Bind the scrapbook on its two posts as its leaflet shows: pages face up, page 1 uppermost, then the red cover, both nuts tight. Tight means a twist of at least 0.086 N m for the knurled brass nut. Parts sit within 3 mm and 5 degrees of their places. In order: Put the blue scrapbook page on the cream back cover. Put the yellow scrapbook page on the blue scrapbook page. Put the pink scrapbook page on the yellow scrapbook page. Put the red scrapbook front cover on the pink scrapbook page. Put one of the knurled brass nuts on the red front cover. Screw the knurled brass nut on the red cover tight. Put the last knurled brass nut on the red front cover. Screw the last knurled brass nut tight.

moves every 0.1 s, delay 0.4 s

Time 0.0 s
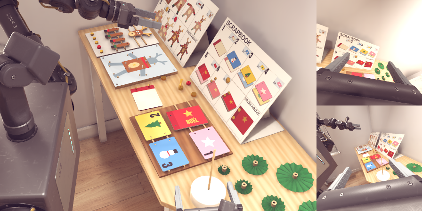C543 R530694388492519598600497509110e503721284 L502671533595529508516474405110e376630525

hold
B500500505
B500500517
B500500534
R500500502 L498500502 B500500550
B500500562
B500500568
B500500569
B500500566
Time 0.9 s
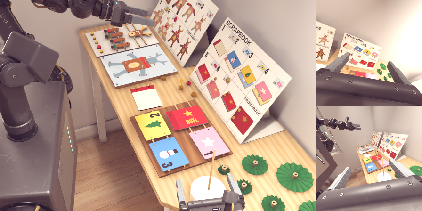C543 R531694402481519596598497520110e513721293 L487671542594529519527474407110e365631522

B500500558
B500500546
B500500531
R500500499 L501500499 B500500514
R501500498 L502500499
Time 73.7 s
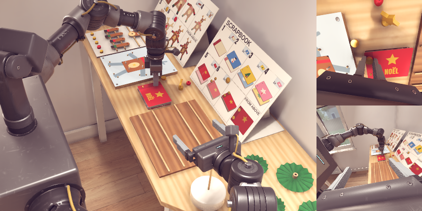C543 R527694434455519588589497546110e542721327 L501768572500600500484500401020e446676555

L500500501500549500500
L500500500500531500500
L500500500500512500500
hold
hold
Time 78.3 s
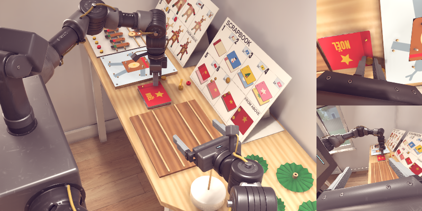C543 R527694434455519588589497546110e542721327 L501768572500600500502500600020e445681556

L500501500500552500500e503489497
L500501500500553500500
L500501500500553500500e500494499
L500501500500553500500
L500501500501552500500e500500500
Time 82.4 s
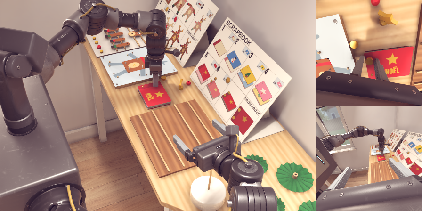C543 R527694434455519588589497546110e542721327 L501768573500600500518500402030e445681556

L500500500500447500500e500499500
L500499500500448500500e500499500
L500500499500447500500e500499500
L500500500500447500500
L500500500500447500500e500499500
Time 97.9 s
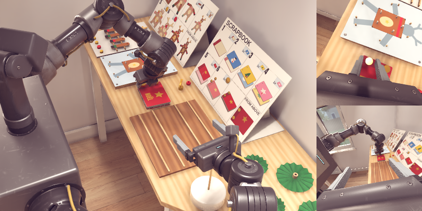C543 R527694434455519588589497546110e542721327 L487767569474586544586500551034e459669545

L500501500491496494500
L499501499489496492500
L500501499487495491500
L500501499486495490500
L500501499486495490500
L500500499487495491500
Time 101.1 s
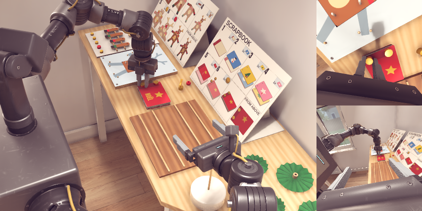C543 R527694434455519588589497546110e542721327 L488767568500600500587500450020e432674560

L500501500500552500500
L500501500500552500500e500501500
L500501500500552500500e498503501
L500501500500552500500
L500501500500553500500e501501500
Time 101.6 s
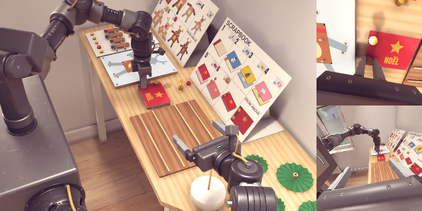C543 R527694434455519588589497546110e542721327 L488767568500600500507500400020e432673561

L500501500500553500500
L500501500500552500500
L500501500500549500500
L500501500500531500500
L500501500500511500500
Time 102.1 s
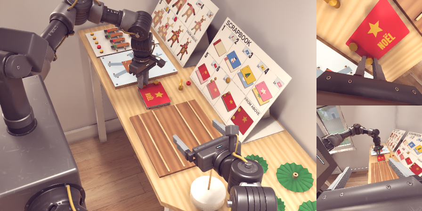C543 R527694434455519588589497546110e542721327 L488768568501600500416501445020e432674561

hold
hold
L500501500500500500510
hold
hold
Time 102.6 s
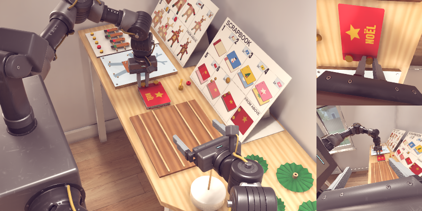C543 R527694434455519588589497546110e542721327 L488768568501600500402501480020e432672560

L500500500
L500499500500496500500
L500499500500478500500
L500500500500458500500
L499500500500448500500
L500500500500447500500
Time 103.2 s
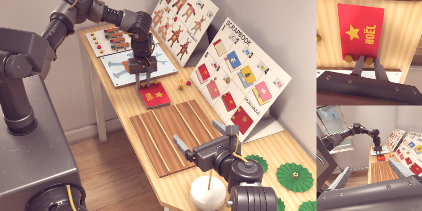C543 R527694434455519588589497546110e542721327 L488768568501600500403501475030e432672560

L500500500500448500500
L500500500500447500500
L500500500500446500500
L500500500500447500500
L499500500500448500500e499497500
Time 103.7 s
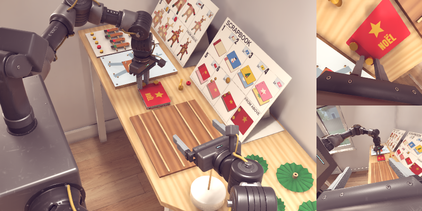C543 R527694434455519588589497546110e542721327 L488768568500600500454500411030e431676561

L500500500500447500500
L501499500500447500500e500500500
L500500500500447500500e500500500
L500500500500447500500
L500500499500447500500e502498499
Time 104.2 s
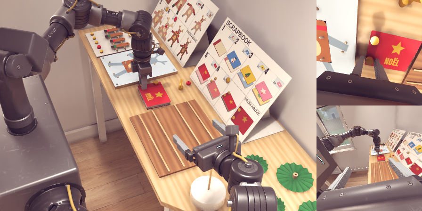C543 R527694434455519588589497546110e542721327 L488768568500600500557500418030e431678562

L499500500500447500500
L500499500500447500500e500500500
L500500500500448500500e500499500
L500500500500447500500e502497499
L500500500500448500500
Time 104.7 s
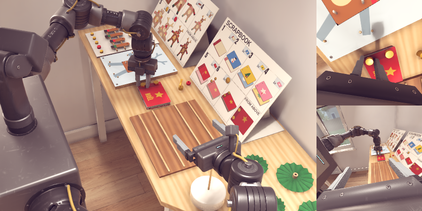C543 R527694434455519588589497546110e542721327 L488768568500600500600500492030e431678562

L500499500500447500500e500500500
L499500500500446500500
L500500500500450500500e500501500
L500500500499461500500
L501498499499474500500e501494499
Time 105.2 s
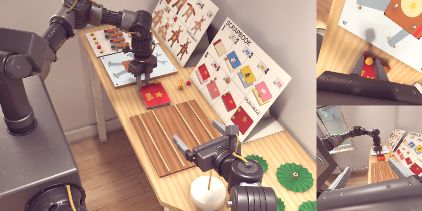C543 R527694434455519588589497546110e542721327 L488768568500600500562500578030e431678562

L500499500500487500500
L500499500
hold
L500500500500500500488
hold
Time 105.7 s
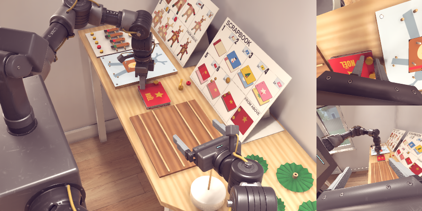C543 R527694434455519588589497546110e542721327 L488767568500600500506500600030e431677561

hold
hold
L500500500500502500500
L500501500500508500500
L500501499500518500497
L500501499500533500500
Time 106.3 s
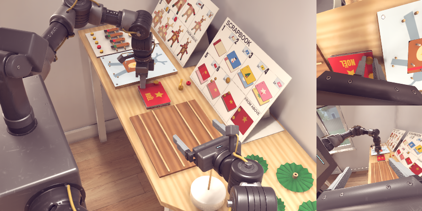C543 R527694434455519588589497546110e542721327 L488767568500600500506500600020e431677561

L500501500500546500500e503493498
L500501500500552500500
L500501500500553500500
L500501500500554500500
L500501500500554500500
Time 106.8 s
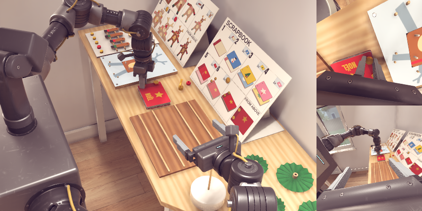C543 R527694434455519588589497546110e542721327 L488767568500600500549500587020e431676561

L500501500500553500500e500500500
L500501500500553500500e499504501
L500501500500553500500
L500501500500553500500e498502501
L500501500500553500500
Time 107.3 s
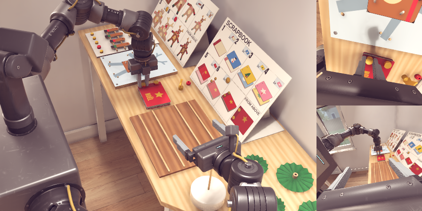C543 R527694434455519588589497546110e542721327 L488768568500600500600500507020e432673560

L500501500500553499500
L500501500500553499500e498502501
L500501500500553500500
L500501500500554500500e501502500
L500501500500553500500
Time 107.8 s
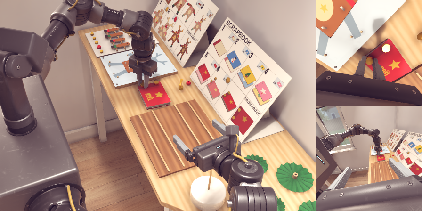C543 R527694434455519588589497546110e542721327 L488768568500600500562500421020e432673560

L500501500500552500500
L500501500500553500500e498502501
L500501500500554500500
L500501500500553500500e499504501
L500501500500552500500
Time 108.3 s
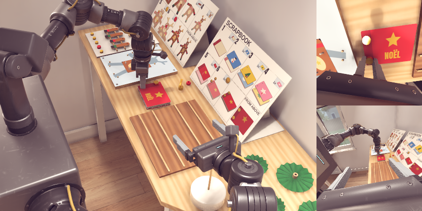C543 R527694434455519588589497546110e542721327 L488768568500600500479500402020e432673560

L500501500499549500500
L500501500499532500500
L500501500500512500500
hold
hold
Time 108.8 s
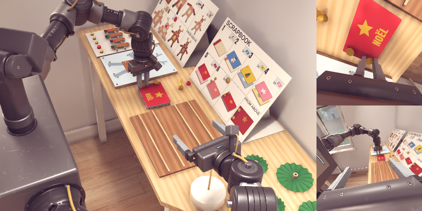C543 R527694434455519588589497546110e542721327 L488768568500600500404500471020e432674561

L500501500500499500510
hold
hold
hold
hold
L500499500
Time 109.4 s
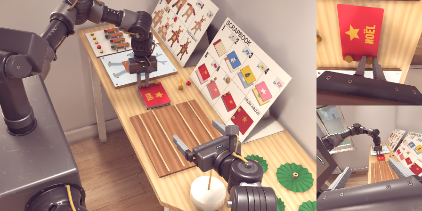C543 R527694434455519588589497546110e542721327 L488768568500600500402500481020e432673560

L500499500500488500500
L500499500500468500500
L500500500500453500500
L499501500500448500500
L499500500500447500500
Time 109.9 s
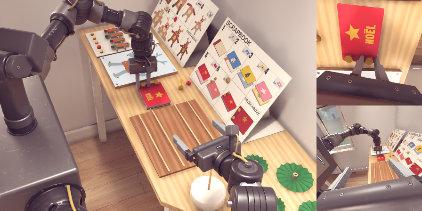C543 R527694434455519588589497546110e542721327 L488768568500600500405500469030e432674560

L500500500500447500500
L500500500500447500500e499504501
L500500500500447500500
L500499500500448500500e502498499
L500500500500447500500
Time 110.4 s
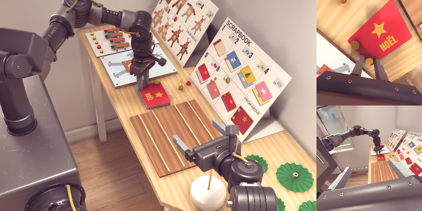C543 R527694434455519588589497546110e542721327 L488768568500600500462500408030e431678562

L500499500500446500500e500501500
L499500500500447500500e502497499
L500500500500448500500
L500500499500447500500e500500500
L499500500500447501500
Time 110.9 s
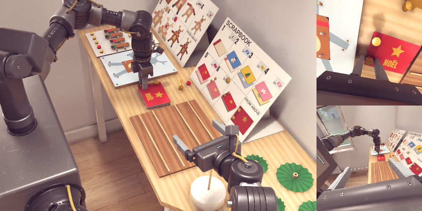C543 R527694434455519588589497546110e542721327 L488768568500600500556500417030e431679562

L500499500500447500500e500500500
L500500500500448500500e502497499
L500500500500447500500
L500500500500447500500e501503500
L500500500500447500500e502498499
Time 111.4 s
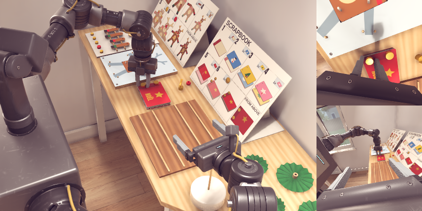C543 R527694434455519588589497546110e542721327 L488768568500600500600500500030e431679562

L500500500500447500500
L500500499500448500500e500500500
L499500500500454500500e499497500
L500499500500467500500
L500499500500481500500
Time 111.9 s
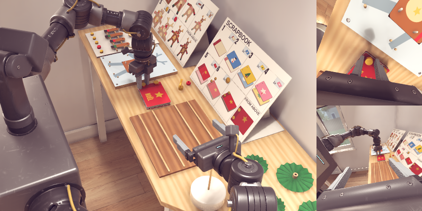C543 R527694434455519588589497546110e542721327 L488768568500600500556500583030e431678562

hold
hold
hold
L500500499500500500488
hold
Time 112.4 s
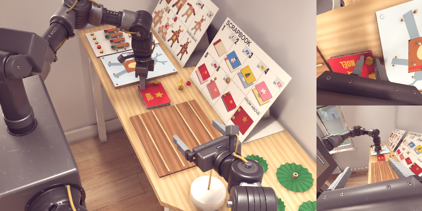C543 R527694434455519588589497546110e542721327 L488768568500600500507500600030e431678562

hold
hold
L500500500500505500500
L500501500500512500497
L500501500500525500500
L500501500500540500500e503492498
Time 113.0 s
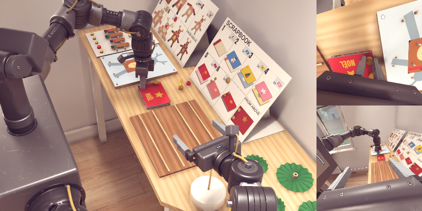C543 R527694434455519588589497546110e542721327 L488768568500600500507500600020e431678562

L500501500500549500500
L500501500500553500500
L500501500500553500500
L500501500500553500500
L500501500500552500500
